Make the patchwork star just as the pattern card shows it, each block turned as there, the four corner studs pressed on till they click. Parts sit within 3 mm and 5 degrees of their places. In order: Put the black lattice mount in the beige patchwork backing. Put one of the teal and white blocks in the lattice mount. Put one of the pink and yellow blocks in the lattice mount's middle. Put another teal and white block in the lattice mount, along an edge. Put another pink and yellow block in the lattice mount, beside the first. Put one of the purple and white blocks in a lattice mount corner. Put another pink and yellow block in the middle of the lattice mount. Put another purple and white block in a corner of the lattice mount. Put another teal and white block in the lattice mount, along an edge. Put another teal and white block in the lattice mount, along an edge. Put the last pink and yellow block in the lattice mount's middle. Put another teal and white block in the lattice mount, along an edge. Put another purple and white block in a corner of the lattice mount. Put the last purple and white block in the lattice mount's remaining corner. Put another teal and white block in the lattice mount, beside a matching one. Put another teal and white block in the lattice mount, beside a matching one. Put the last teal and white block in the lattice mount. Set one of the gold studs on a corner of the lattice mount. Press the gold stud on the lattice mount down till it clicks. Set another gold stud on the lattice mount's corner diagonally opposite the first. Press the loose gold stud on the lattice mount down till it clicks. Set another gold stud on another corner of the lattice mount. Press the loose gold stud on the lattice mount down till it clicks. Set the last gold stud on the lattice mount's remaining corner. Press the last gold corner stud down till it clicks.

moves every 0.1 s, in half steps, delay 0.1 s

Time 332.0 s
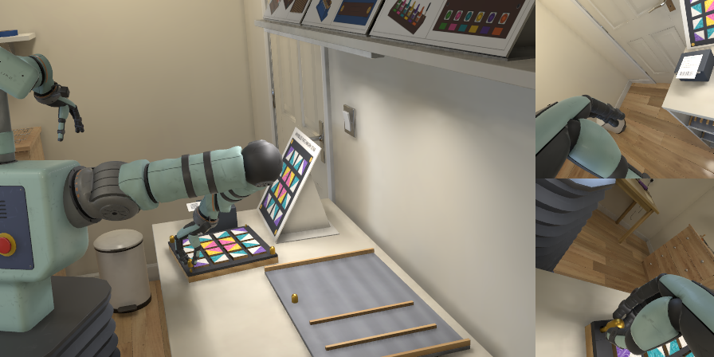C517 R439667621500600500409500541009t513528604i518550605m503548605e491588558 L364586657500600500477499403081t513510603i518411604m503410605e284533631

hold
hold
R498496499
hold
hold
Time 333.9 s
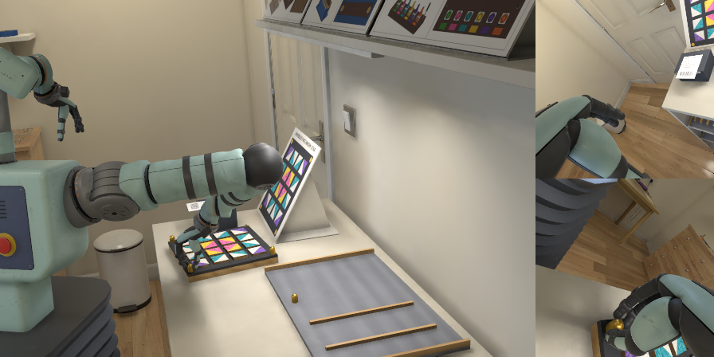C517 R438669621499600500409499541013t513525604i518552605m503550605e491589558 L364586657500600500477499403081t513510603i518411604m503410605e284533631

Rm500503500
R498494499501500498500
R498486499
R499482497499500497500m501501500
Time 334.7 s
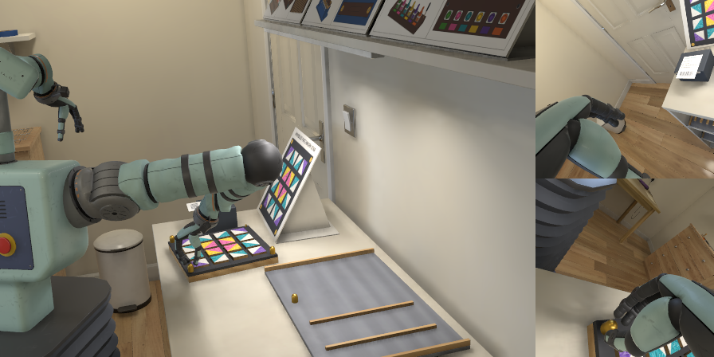C517 R439666621501600499409501541016t513525604i518554606m504553605e491587557 L364586657500600500477499403081t513510603i518411604m503410605e284533631

hold
R498498499502500501500t500505500i500494500m500495500
R498500499
R498500499t500505500i500493499m500495500
R496500499t500505500i500493499m500495500
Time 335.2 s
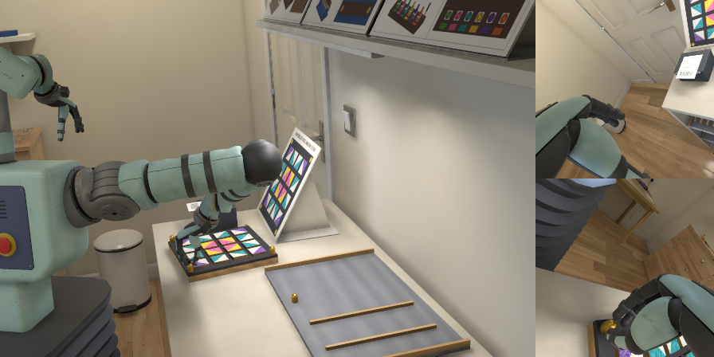C517 R439667621500600500409500541008t513529604i518549606m504549605e491587557 L364586657500600500477499403081t513510603i518411604m503410605e284533631

R498504499t500504500i500494500m500495500
R500510500t500504500i500495500m500495500
R501514498t500504499i499497499m500499499
R503518499500500500500t500508497i499496498m500499499
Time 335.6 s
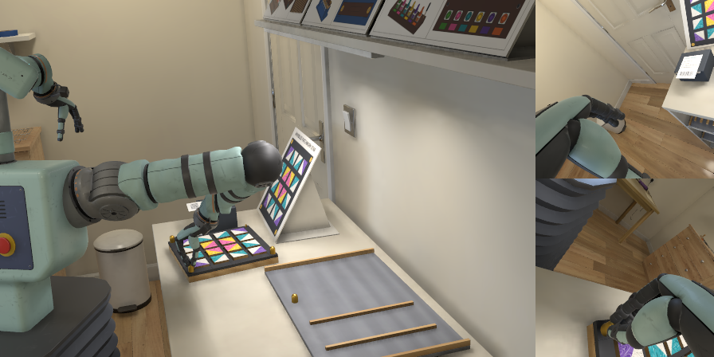C517 R439667621500600500409500541001t513531605i518544606m504545606e491588558 L364585657500600500477500403081t513510603i518411604m503410605e284533631

R504518500t500507497i499497498
Ri500498498m500499499
Ri500499498
hold
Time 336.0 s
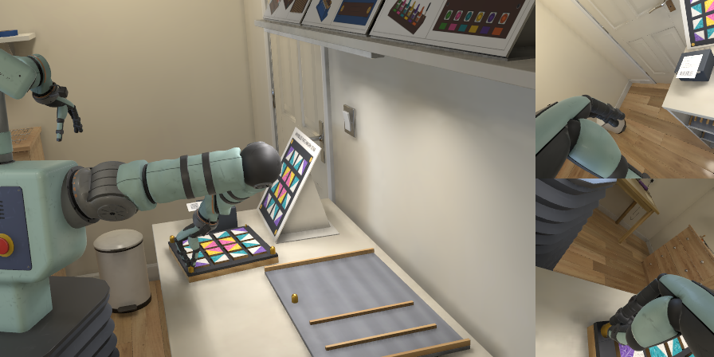C517 R438668621500600501409500541000t512531604i518542605m503545605e491589558 L364586657500600500477500403081t513510603i518411604m503410605e284533631

R504512500t501506499i500498499
R501492498t500502500i500497500m500499500
R499472497498504499500t500499500i499496500m500499500
R513462488500512500500t500497500i499499500m500501500
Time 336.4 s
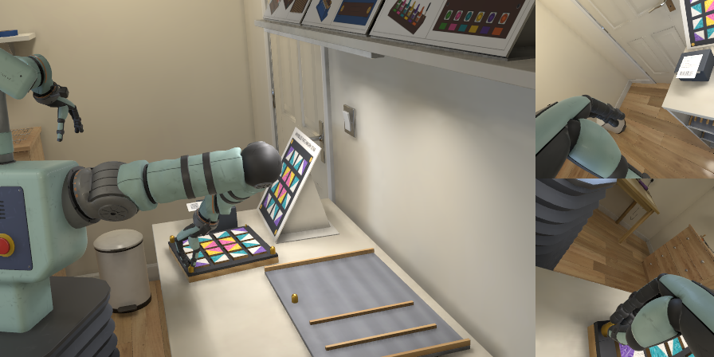C517 R439666621500600500409500542000t513532604i518543606m503545604e491587557 L364586658500600499477499403081t513510603i518411604m503410605e284533631

R532462474500522500500t500493500i499508500m500506500
R553470456500534500500t500489500i500515500m500512500
R574478447500544500500t500491500i500516501m500510501
R584488442500550500500t500496500i501509500
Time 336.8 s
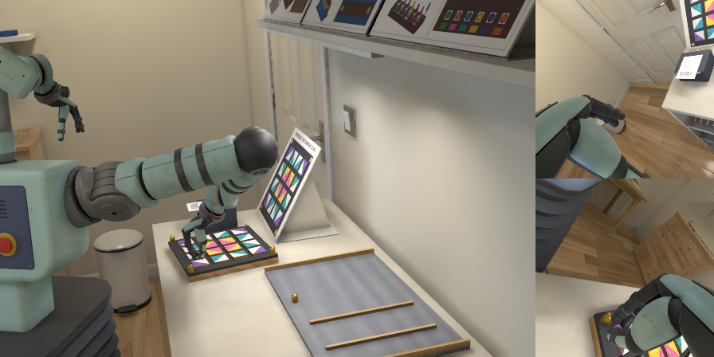C517 R448660615500600500420500560016t512524604i517552606m503553604e486572544 L364585657500600500477500403081t513510603i518411604m503410605e284533631

R586494443498552499500
R588498444498552499500
R587500441500552500500
R585502441500552500500
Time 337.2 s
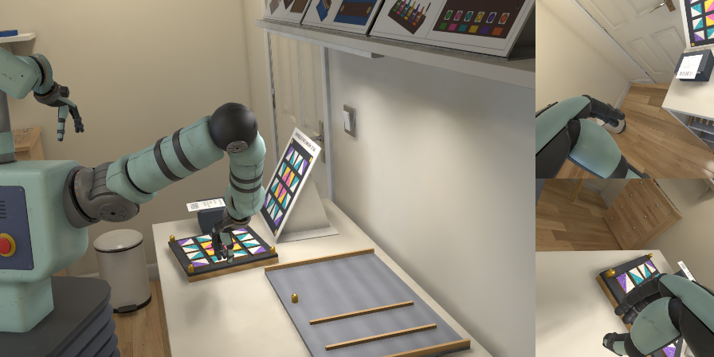C517 R468659602500600500449500586023t512521604i518557606m503557605e478561532 L364586658500600499477499403081t513510603i518411604m503410605e284533631

R587506441500552500500
R585510441498552499500e482508457
R585514441498552499500e487512463
R581516446500550500500e491514473
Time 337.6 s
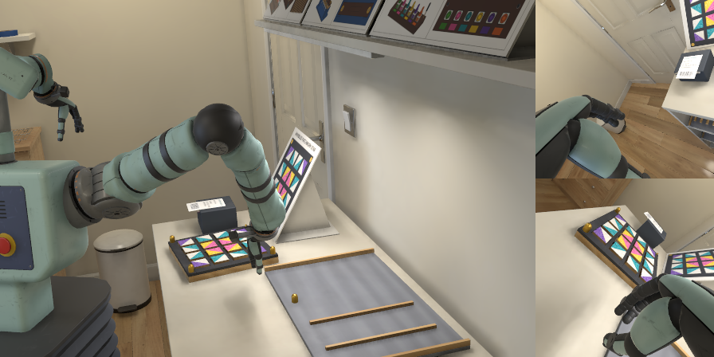C517 R488661589499600500487500599023t512522604i518557606m503557605e473562522 L364585657500600500477500403081t513510603i518411604m503410605e284533631

R572514453499544497500e495514479
R552510464499532497500e499512487
R530506477500520500500
R513502490
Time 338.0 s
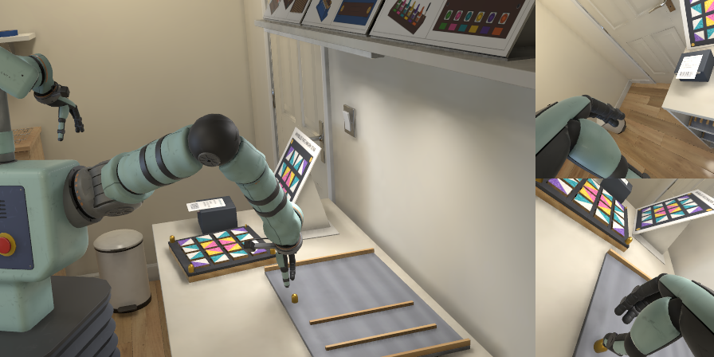C517 R502665580499600500516500599023t512522604i518557606m503557605e473565519 L364586657500600500477499403081t513510603i518411604m503410605e284533631

R501498498499502497500
hold
hold
R498512499
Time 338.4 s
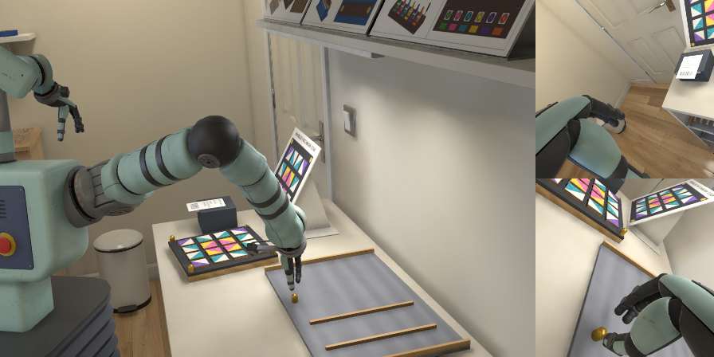C517 R503665579500600500519500598023t512522604i518557606m503557605e473565519 L364586658500600500477499403081t513510603i518411604m503410605e284533631

R501528498
R500530500
R498528499
R498520499
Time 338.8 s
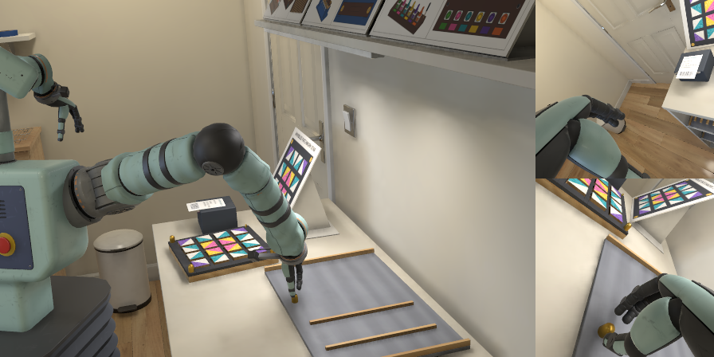C517 R504671579500600500518500598023t512522604i518557606m503557605e475571519 L364586657500600500477500403081t513510603i518411604m503410605e284533631

R496510499
R496502499
hold
hold
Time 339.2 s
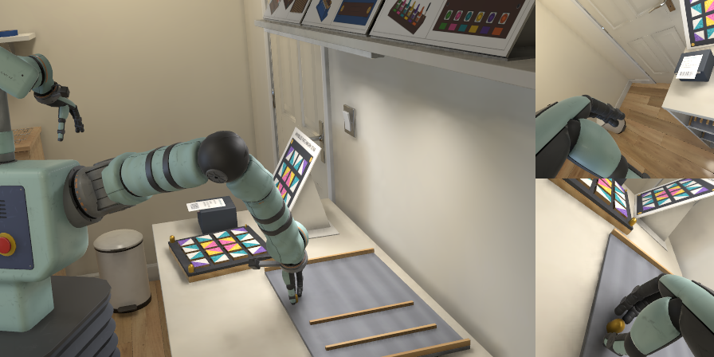C517 R503674579500600500518500598023t512522604i518557606m503557605e476572519 L364586657500600500477499403081t513510603i518411604m503410605e284533631

hold
Rt500505500i500494500m500495500
hold
Rt500505500i500493500m500495500
Rt500504500i500493500m500495500
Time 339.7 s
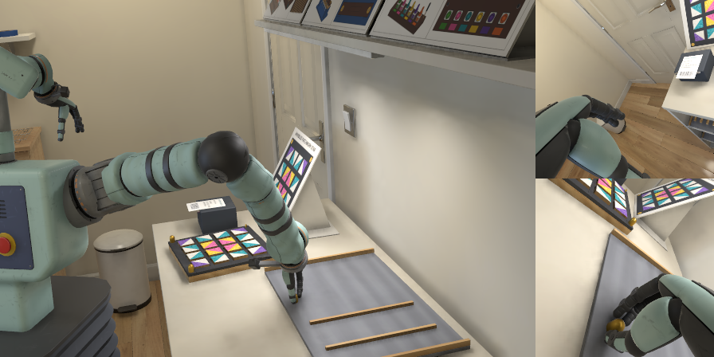C517 R503674579500600500518500598013t513526604i518552606m503552605e476572519 L364586657500600500477499403081t513510603i518411604m503410605e284533631

Rt500504500i500493500m500495500
Rt500499500i500498499m500494500
Rm500494500
Rt501506498i499494498m500499499
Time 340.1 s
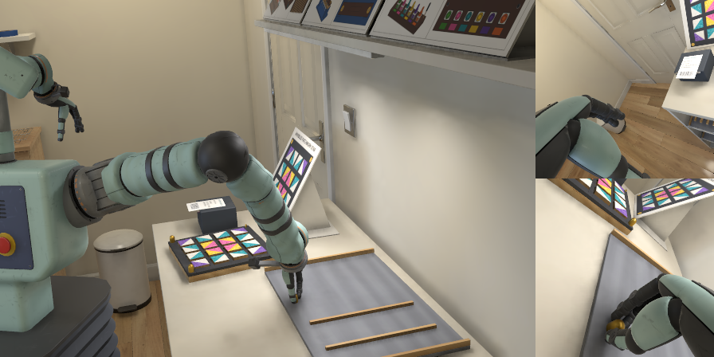C517 R503674579500600500518500598010t512525605i518548606m503547606e476572519 L364586657500600500477499403081t513510603i518411604m503410605e284533631

Rt501512497i499492498
hold
R498486499m500499499
R498468499t501509498m500497499
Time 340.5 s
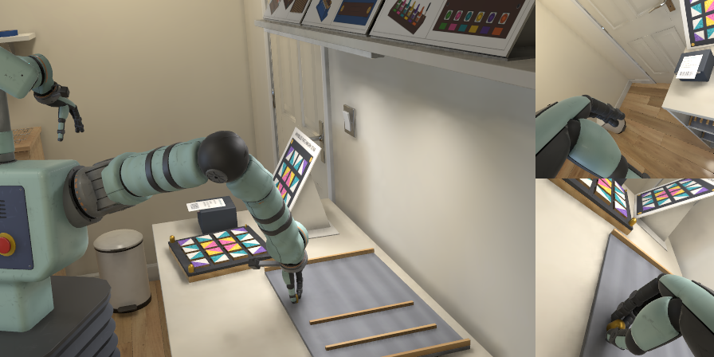C517 R503673579500600500518500598008t512527604i518548606m503549606e476572519 L364586657500600500477500403081t513510603i518411604m503410605e284533631

R494456510502504501500
R488454530502508501500t502510497i499492497
R482458557500516500500i499491497m501497498
R474464589500524500500t502511496
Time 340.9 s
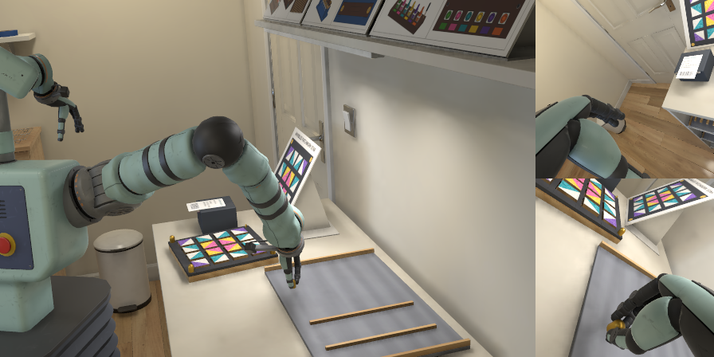C517 R502664586500600500525500597008t512527605i518547606m503548605e475564523 L364585657500600500477500403081t513510603i518411604m503410605e284533631

R469474608500526500500t502512496
R465482617501528498500
R462488620503530499500
R464490617503530499500
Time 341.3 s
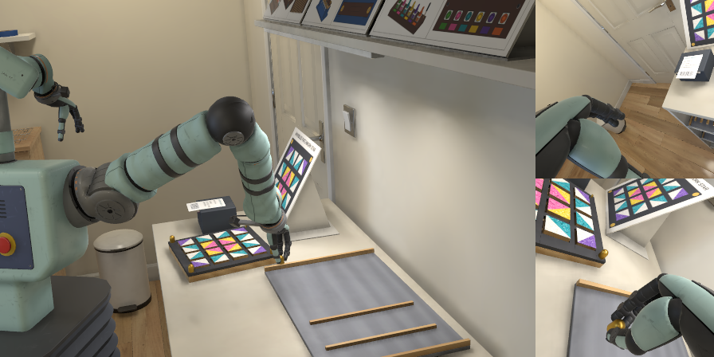C517 R495661612500600500546500589008t512527604i518548606m504548605e481563541 L364586658499600500477499403081t513510603i518411604m503410605e284533631

R465492617501530498500
R465492617501530498500
R465494619503530499500
R464496621503530499500
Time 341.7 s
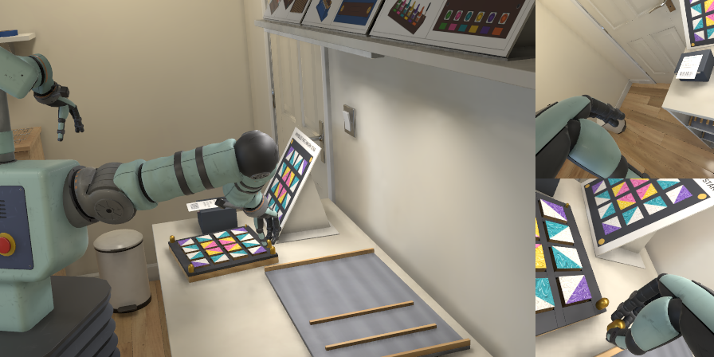C517 R487661637499600500566501575008t512527604i518548606m504548605e491588553 L364585657500600500477500403081t513510603i518411604m503410605e284533631

R463498623501530498500e497610619
R464498621501530496500e479584631
R464500621501530496500
R464502621501530496500
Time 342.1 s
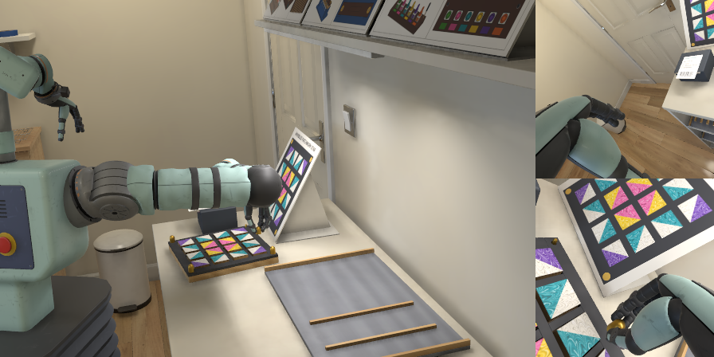C517 R480662664499600499582501558008t512528604i518548606m504548605e487608580 L364586658500600500477499403081t513510603i518411604m503410605e284533631

R465504619501528496500
R466506611503526497500
R471502592503522497500
R480498563501516496500
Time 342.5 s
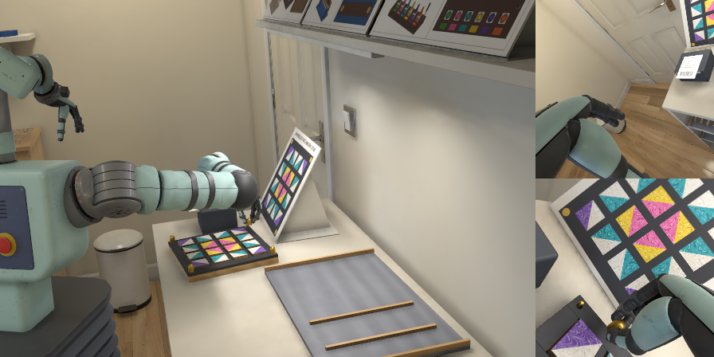C517 R473665688498600499592502540008t512528604i518548606m504548605e471615605 L364586658500600500477500403081t513510603i518411604m503410605e284533631

R489496534
R496494511504502495500
R499492502
hold
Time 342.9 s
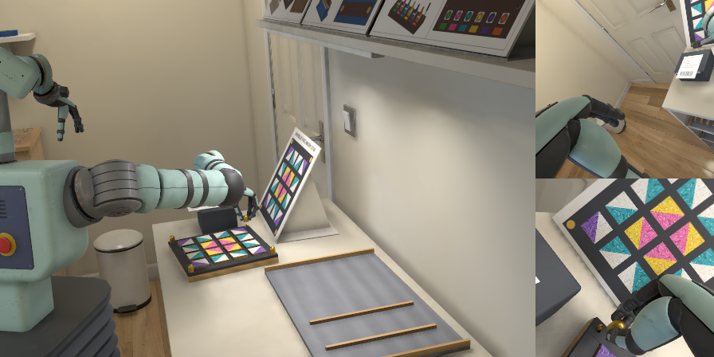C517 R472665692500600500593500536008t512528604i518548606m504548605e467616610 L364586657500600500477500403081t513510603i518411604m503410605e284533631

hold
hold
R495502507500500500500
R491508512
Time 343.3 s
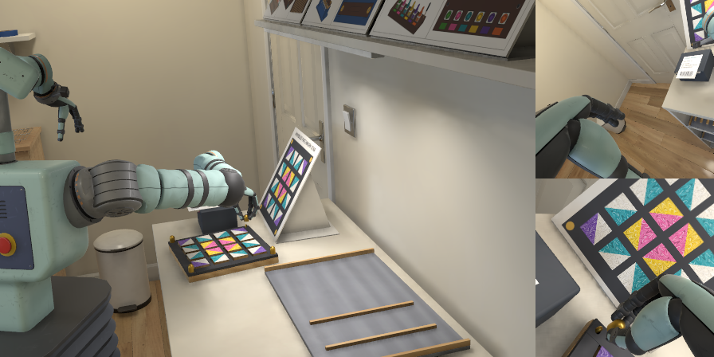C517 R472666693500600500593500536008t512528604i518548606m504548605e466616611 L364586658500600500477499403081t513510603i518411604m503410605e284533631

R493508506
R498504499
hold
hold
